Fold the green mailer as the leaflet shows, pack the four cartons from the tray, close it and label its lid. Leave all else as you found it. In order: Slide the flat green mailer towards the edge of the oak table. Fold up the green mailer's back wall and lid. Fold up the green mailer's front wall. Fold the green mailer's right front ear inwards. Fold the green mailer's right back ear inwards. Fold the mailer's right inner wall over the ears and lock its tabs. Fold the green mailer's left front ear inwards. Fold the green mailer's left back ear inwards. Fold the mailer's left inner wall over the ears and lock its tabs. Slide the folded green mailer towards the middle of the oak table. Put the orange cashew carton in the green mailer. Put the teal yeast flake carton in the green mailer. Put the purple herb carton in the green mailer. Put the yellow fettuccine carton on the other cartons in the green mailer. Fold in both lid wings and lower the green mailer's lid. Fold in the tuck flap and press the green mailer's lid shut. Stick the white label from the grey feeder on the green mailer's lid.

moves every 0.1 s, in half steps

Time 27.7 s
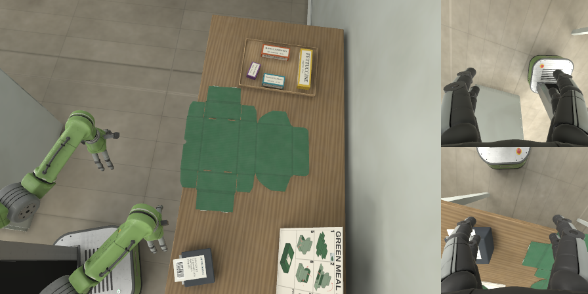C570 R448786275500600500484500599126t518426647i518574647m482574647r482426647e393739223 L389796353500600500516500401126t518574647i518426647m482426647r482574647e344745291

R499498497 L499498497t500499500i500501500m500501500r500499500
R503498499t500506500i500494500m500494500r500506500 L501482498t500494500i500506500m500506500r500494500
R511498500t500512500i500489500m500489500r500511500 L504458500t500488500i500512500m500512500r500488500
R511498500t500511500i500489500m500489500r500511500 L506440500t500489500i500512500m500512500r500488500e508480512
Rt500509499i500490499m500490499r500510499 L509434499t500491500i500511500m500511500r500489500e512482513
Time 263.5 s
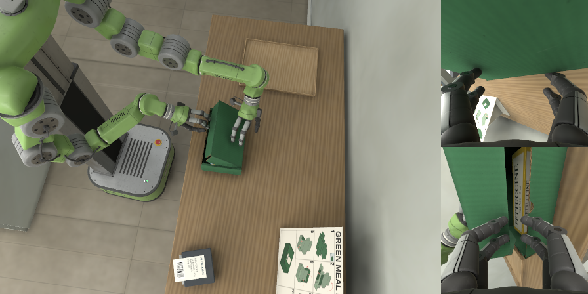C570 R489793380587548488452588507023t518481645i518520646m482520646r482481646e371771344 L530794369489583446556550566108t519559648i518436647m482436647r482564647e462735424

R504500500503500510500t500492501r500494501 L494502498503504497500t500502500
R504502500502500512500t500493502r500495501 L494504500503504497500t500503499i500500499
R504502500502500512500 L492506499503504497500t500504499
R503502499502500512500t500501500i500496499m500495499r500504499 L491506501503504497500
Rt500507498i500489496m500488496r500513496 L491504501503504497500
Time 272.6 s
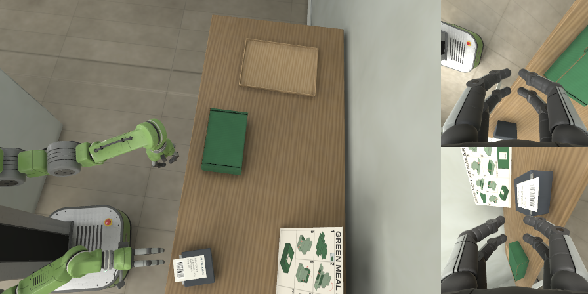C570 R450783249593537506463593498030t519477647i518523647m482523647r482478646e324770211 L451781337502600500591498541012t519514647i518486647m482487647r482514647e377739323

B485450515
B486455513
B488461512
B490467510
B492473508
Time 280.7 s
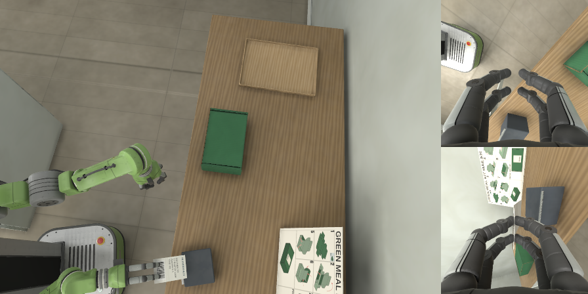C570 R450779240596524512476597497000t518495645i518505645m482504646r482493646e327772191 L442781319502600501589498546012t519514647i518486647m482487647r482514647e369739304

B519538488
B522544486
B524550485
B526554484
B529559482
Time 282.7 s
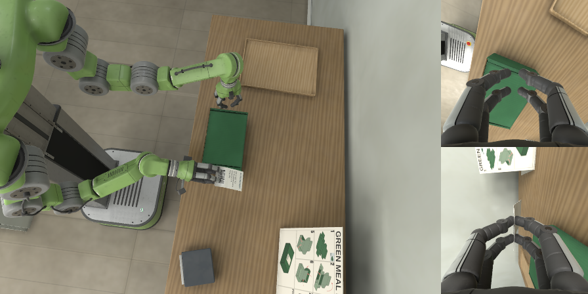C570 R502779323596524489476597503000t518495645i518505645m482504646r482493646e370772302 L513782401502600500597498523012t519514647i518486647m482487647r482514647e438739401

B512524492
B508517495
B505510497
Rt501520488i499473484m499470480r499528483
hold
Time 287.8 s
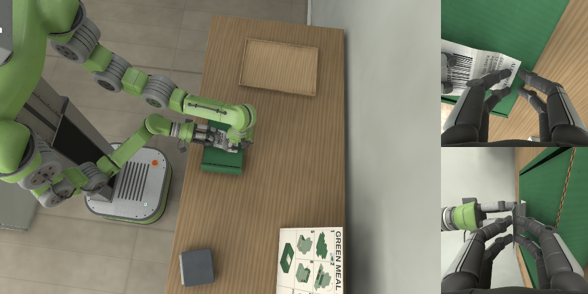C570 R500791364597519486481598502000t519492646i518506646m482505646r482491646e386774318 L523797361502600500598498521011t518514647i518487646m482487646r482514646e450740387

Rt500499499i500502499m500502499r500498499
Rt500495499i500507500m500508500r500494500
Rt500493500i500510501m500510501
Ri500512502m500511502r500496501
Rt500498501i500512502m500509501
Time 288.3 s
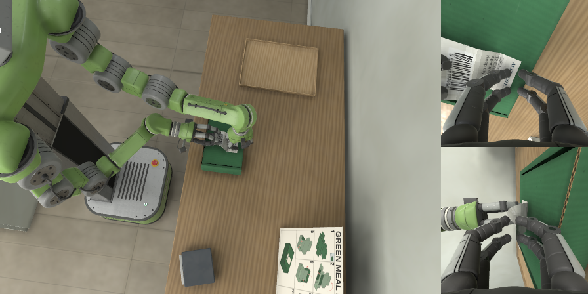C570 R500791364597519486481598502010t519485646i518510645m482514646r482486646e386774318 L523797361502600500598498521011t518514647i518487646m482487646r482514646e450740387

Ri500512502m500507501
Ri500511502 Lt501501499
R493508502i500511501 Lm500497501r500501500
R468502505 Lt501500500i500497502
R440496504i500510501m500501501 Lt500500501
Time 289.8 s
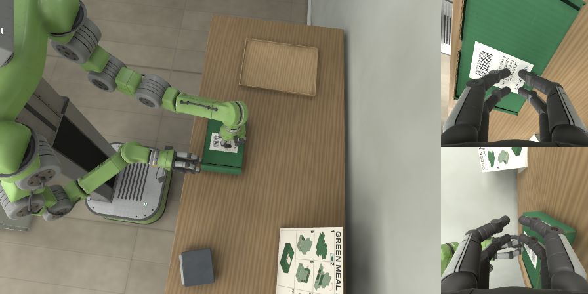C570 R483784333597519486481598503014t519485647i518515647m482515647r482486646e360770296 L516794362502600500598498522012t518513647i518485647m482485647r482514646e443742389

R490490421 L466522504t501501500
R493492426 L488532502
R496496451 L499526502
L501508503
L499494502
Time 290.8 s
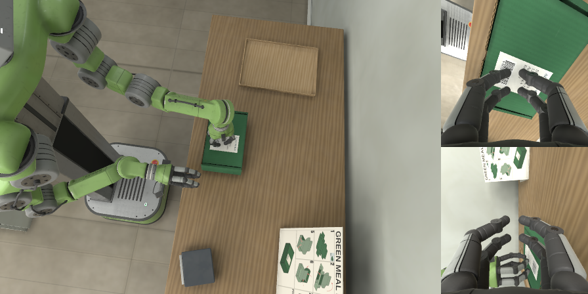C570 R481782319597519486482598503014t519485647i518515647m482515647r482486646e349767298 L504794364502600500598498522012t519514647i518486647m482485647r482514646e433746392

L465522506
L488532502
L500526500
L500508500
L497490501
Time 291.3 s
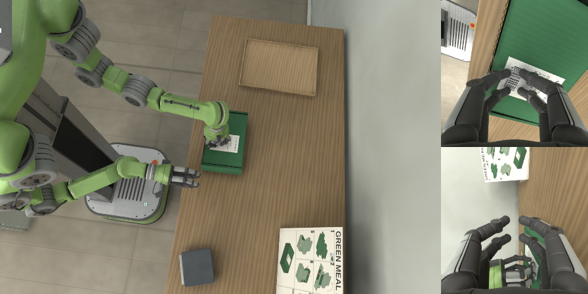C570 R481783319597519486481598503014t519485647i518515647m482515647r482486646e349767298 L501798364502600500598498521012t519514647i518486647m482486647r482514646e430749393

L499474502r500501500e505492498
L499472502e505492498
L497484501e503496499
Le503498499
hold
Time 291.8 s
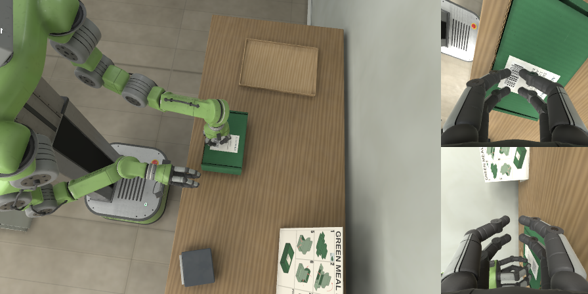C570 R481783319597519486481598503014t519485647i518515647m482515647r482486646e349767298 L501794364502600500598498521012t519514647i518486647m482485647r482514646e430748393

hold
hold
R499500502 L500500500
hold
L499500502
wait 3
R494492498t499494500i500506500m500505500r500494500 L502470522499500497500t500505500i500494500m500495500r500505500
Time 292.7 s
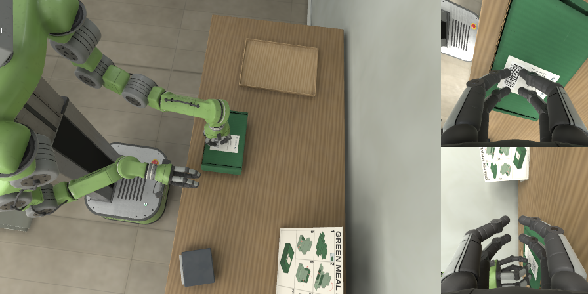C570 R481783319597519486481598503014t519485647i518515647m482515647r482485646e349767298 L501794364502600500598498521013t519515647i518486647m482485647r482515646e430748393

R492486493t499489500i500511500m500511500r500488500 L506444545500500496500t500511500i500489500m500489500r500511500
R488482491t500486500i500515500m500515500r500485500 L507442574498500493500t500515500i500484500m500485500r500515500
R488482491t500490500i500511500m500511500 L509464592499500491500
R488480491 L511474603497500490500
R491480490 L513476604498500488500r500503500
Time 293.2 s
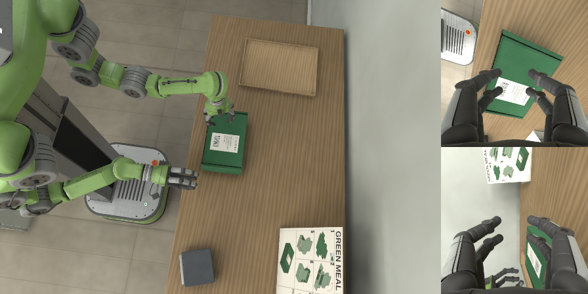C570 R479779317597519486481598503044t518470647i518530647m482530647r482470647e346765298 L504783382508600498597492522044t519530647i518470647m482471647r482529646e428746400

R489482489 L513478604500500489500
R489482489 L512476601500500489500
R489482489 L512474601500500489500
R489484489e488500502 L510476594500500489500e499500519
R492488493 L505486562
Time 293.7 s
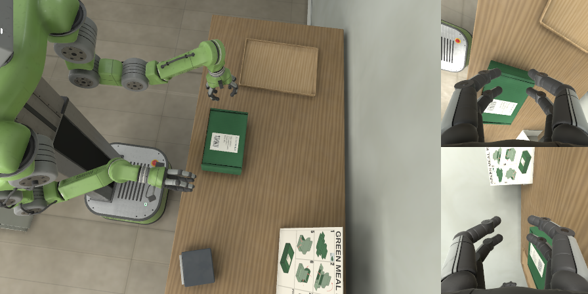C570 R477774314597519486481598503045t518470647i518530647m482530647r482470647e343763298 L508777410519598497596483522045t519530647i518469647m482470647r482530646e426747409

Re497500501 Le504508506
hold
hold
hold
L498498499
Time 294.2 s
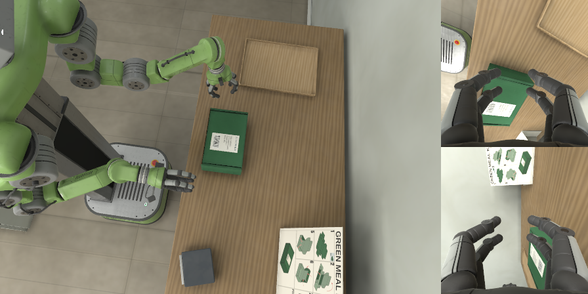C570 R477774313597519486481598503045t518470647i518530647m482530647r482470647e342763298 L508777411519598497596482522045t519530647i518469647m482470647r482530646e427748410

hold
hold
hold
hold
hold
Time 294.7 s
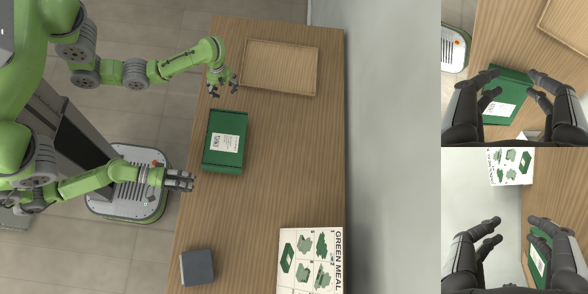C570 R477774313597519486481598503045t518470647i518530647m482530647r482470647e342763298 L508777411519598497596482522045t519530647i518469647m482470647r482530646e427748410

hold
hold
hold
hold
hold
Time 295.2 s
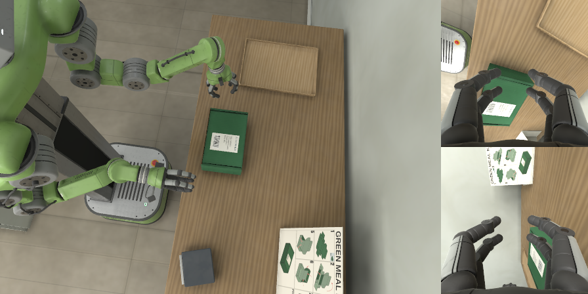C570 R477774313597519486481598503045t518470647i518530647m482530647r482470647e342763298 L508777411519598497596482522045t519530647i518469647m482470647r482530646e427748410

done
